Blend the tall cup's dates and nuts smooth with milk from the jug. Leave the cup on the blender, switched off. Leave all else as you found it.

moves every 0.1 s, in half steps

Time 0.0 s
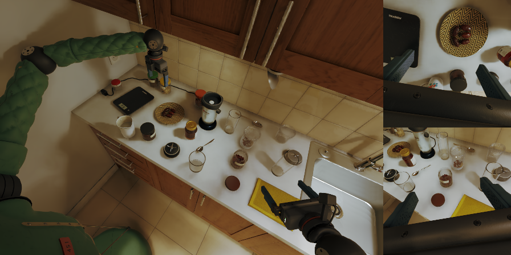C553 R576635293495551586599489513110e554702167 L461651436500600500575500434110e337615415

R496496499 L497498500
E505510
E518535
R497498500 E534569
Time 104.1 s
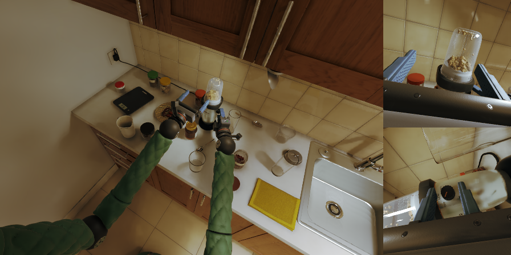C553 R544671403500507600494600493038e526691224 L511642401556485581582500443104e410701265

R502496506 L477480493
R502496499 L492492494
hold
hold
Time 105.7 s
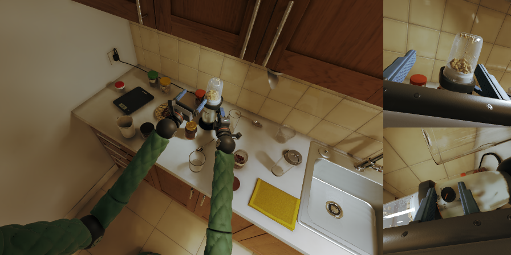C553 R545671404500506600494600494038e526690225 L510641400556485581582500443104e407701266

R499498496500500500481
hold
hold
R501496497
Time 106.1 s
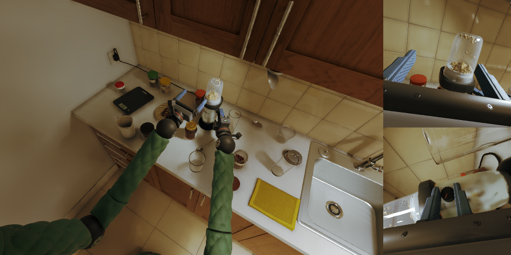C553 R545671404500506600494600494023e526690225 L510641400556485581582500443104e407701266

R501498497497500503500
R501498497489500510500
R499498498482500516500
R499500498478500522500
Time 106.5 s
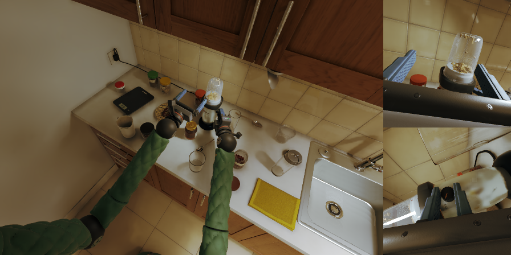C553 R545671404499516599486598484023e521690227 L509641400556485581582500443104e407701266

R499500498475500525500e470488537
R499500498473500526500
R499500498473500526500
R499500496473502526500
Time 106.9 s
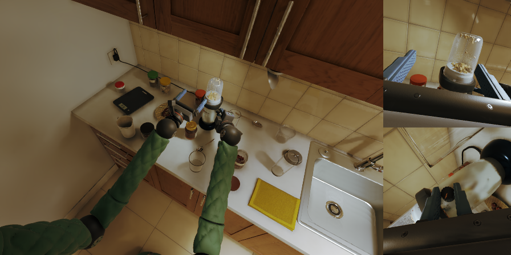C553 R544672403494535594468588465023e515688234 L510641400556485581582500443104e407701266

R499500496473502526500e513476538
R499500496471500527500e548474530
R501500496473500526500
R499500496472500524500e549470532
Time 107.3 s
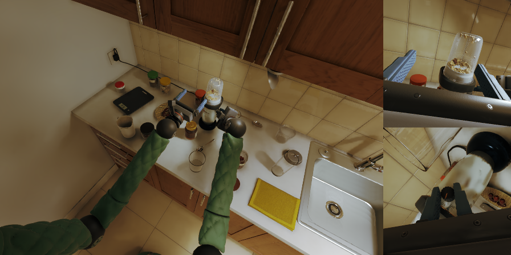C553 R544672403486551585452571449023e519684240 L510641400556485581582500443104e407701266

R499500496472500524500e561466530
R499500496473498526500
R499500496471498527500
R497500497472500524500e534464539
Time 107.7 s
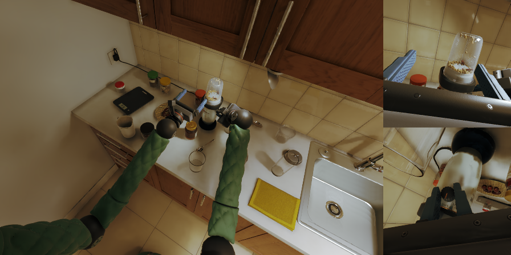C553 R544672403474564572441549436023e527678246 L510641400556485581582500443104e407701265

R497500497472500524500e551460533
R499500496472500524500
R498500494470500525500
R496500495470500525500
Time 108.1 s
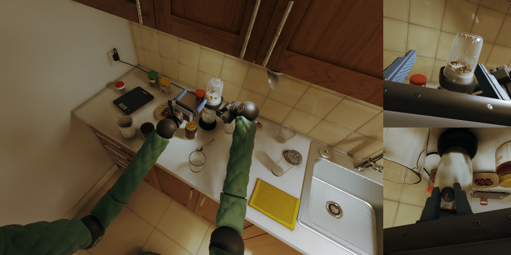C553 R544673403462572558434523428023e534671252 L510641400556485581582500443104e407701265

R497500497471500527500
R496500495473500526500
R496500495472500524500
R496500495472500524500
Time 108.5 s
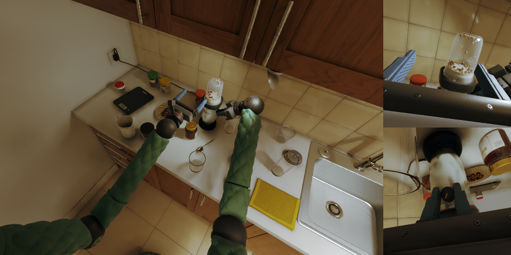C553 R543673402448574543432495427023e535664260 L510641400556485581582500443104e407701265

R496500495471498527500
R496500495473498526500
R496498495472500524500
R496498495475500521500
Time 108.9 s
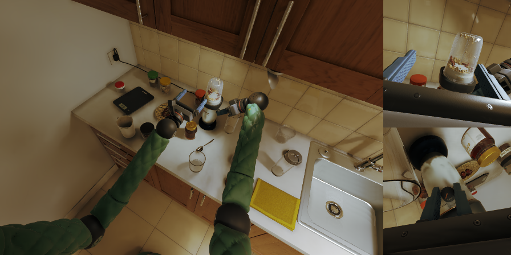C553 R543673402434570528436468430023e537656267 L510641400556485581582500443104e407701265

R496498495482500515500
R497498497492500507500
hold
hold
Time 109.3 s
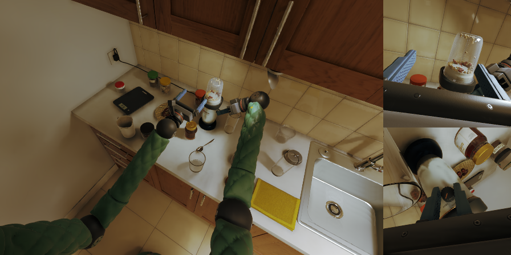C553 R543672402431568524438460432023e538653270 L510641400556485581582500443104e406701265

hold
hold
hold
hold
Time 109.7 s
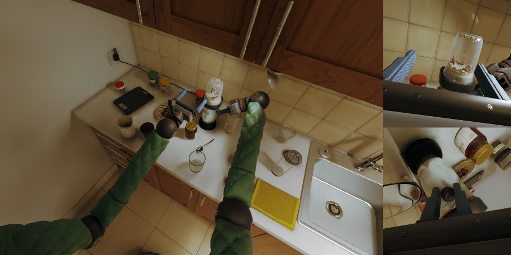C553 R543672402431568524438460432023e538653270 L510641400556485581582500443104e406701265

hold
hold
hold
hold
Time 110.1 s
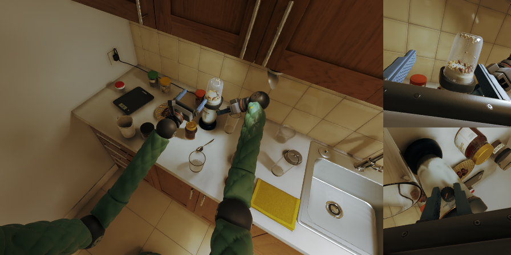C553 R543672402431568524438460432023e538653270 L510641400556485581582500443104e406701265

hold
hold
hold
hold
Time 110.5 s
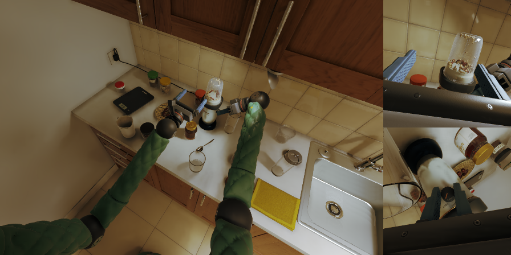C553 R543672402431568524438460432023e538653270 L510641400556485581582500443104e406701265

hold
hold
hold
hold
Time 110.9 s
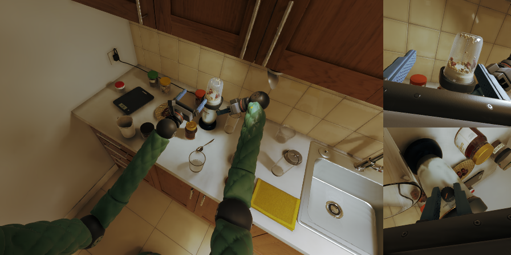C553 R543672402431568524438460432023e538653270 L510641400556485581582500443104e406701265

hold
hold
hold
hold
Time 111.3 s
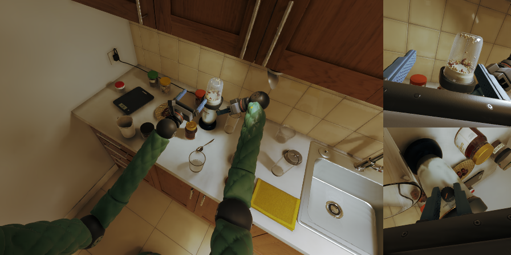C553 R543672402431568524438460432023e538653270 L510641400556485581582500443104e406701265

hold
hold
hold
hold
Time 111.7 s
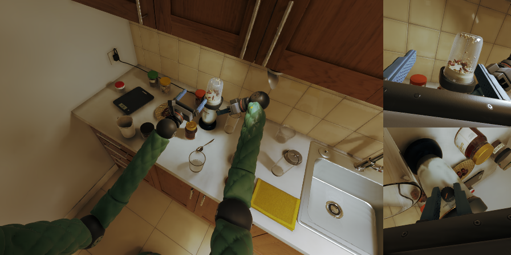C553 R543672402431568524438460432023e538653270 L510641400556485581582500443104e406701265

hold
hold
hold
hold
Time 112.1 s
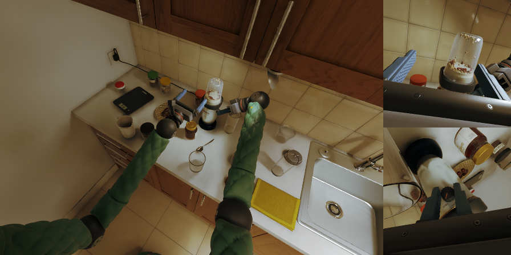C553 R543672402431568524438460432023e538653270 L510641400556485581582500443104e406701265

hold
hold
hold
hold
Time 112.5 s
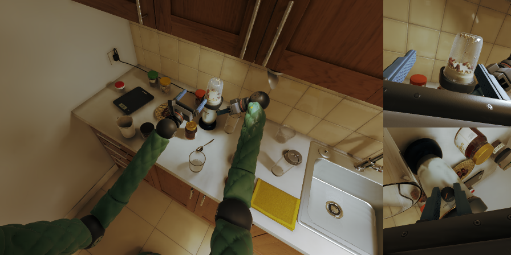C553 R543672402431568524438460432023e538653270 L510641400556485581582500443104e406701265

hold
hold
hold
hold
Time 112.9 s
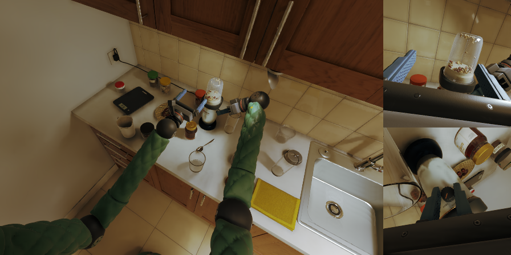C553 R543672402431568524438460432023e538653270 L510641400556485581582500443104e406701265

hold
hold
hold
hold
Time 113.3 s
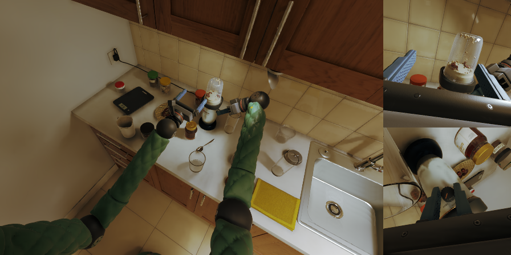C553 R543672402431568524438460433023e538653270 L510641400556485581582500443104e406701265

hold
hold
hold
hold
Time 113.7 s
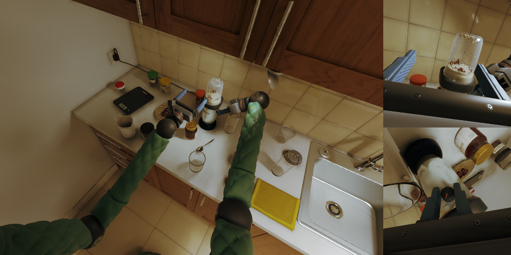C553 R543673402431568524438460433023e538653270 L510641400556485581582500443104e406701265

hold
hold
hold
hold
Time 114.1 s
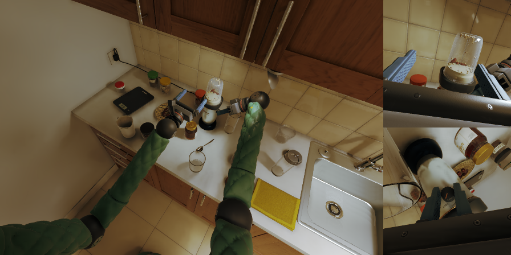C553 R543673402431568524438460433023e538653270 L510641400556485581582500443104e406701265

hold
hold
hold
hold
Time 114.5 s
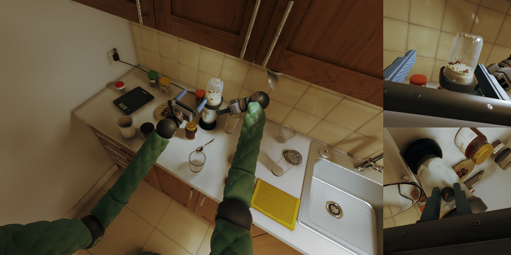C553 R543673402431568524438460433023e538653270 L510641400556485581582500443104e406701265

hold
hold
hold
hold
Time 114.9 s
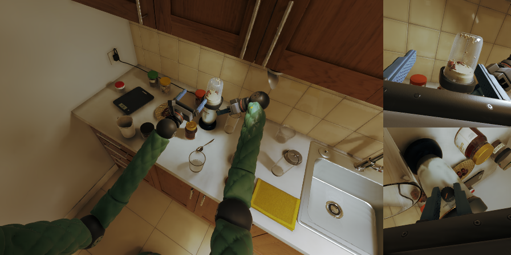C553 R543673402431568524438460433023e538653270 L510641400556485581582500443104e406701265

hold
hold
hold
hold
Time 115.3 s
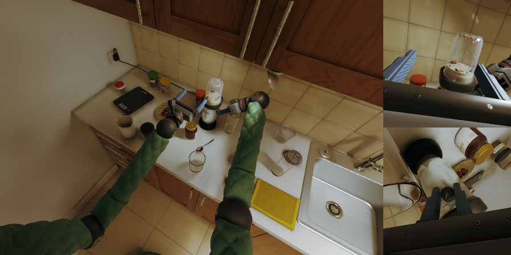C553 R543673402431568524438460433023e538653270 L510641400556485581582500443104e406701265

hold
hold
hold
hold
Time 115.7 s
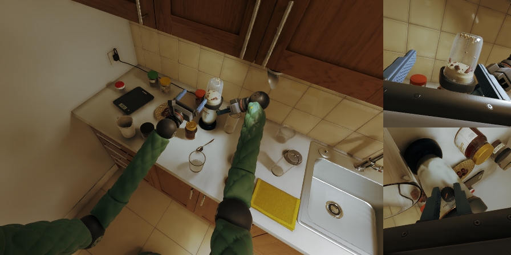C553 R543673402431568524438460433023e538653270 L510641400556485581582500443104e406701265

hold
hold
hold
hold
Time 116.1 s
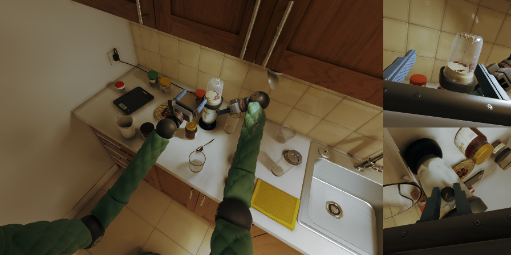C553 R543673402431568524438460433023e538653270 L510641400556485581582500443104e406701265

hold
hold
hold
hold
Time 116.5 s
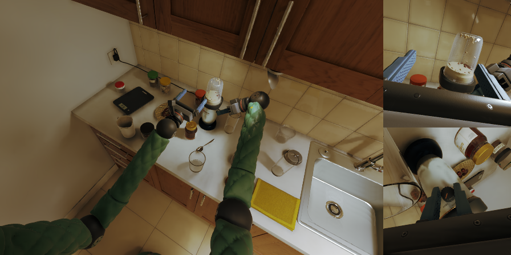C553 R543673402431568524438460433023e538653270 L510641400556485581582500443104e406701265

hold
hold
hold
hold
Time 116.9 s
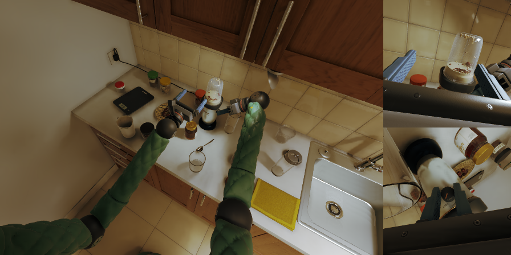C553 R543673402431568524438460433023e538653270 L510641400556485581582500443104e406701265

hold
hold
hold
hold
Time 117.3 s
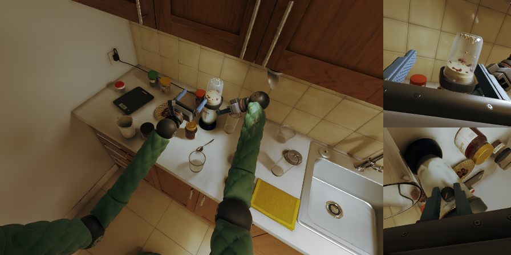C553 R543673402431568524438460433023e538653270 L510641400556485581582500443104e406701265

hold
hold
hold
hold
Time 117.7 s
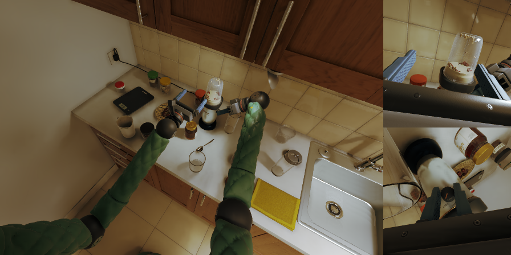C553 R543673402431568524438460433023e538653270 L510641400556485581582500443104e406701265

hold
hold
hold
hold
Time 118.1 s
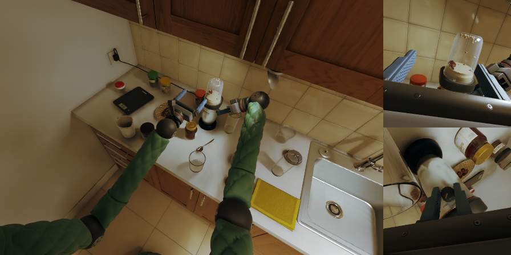C553 R543673402431568524438460433023e538653270 L510641400556485581582500443104e406701265

hold
hold
hold
hold
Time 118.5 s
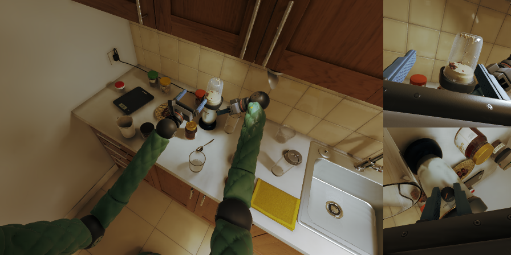C553 R543673402431568524438460433023e538653270 L510641400556485581582500443104e406701265

hold
hold
hold
hold
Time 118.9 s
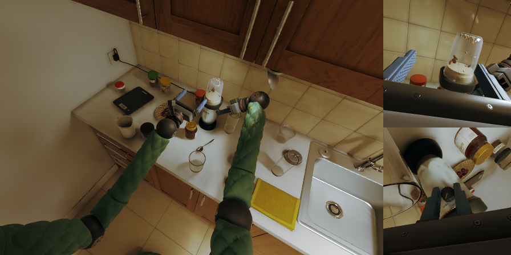C553 R543673402431568524438460433023e538653270 L510641400556485581582500443104e406701265

hold
hold
hold
hold
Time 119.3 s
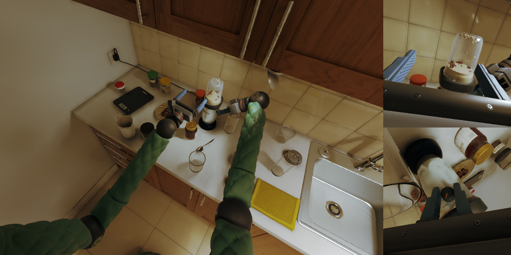C553 R543673402431568524438460433023e538653270 L510641400556485581582500443104e406701265

hold
hold
hold
hold
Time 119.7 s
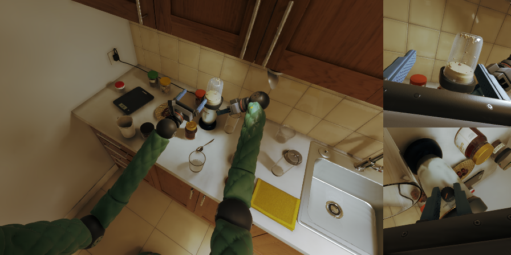C553 R543673402431568524438460433023e538653270 L510641400556485581582500443104e406701265

hold
hold
hold
hold
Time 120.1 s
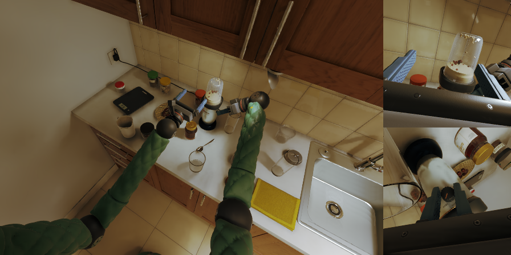C553 R543673402431568524438460433023e538653270 L510641400556485581582500443104e406701265

hold
hold
hold
hold
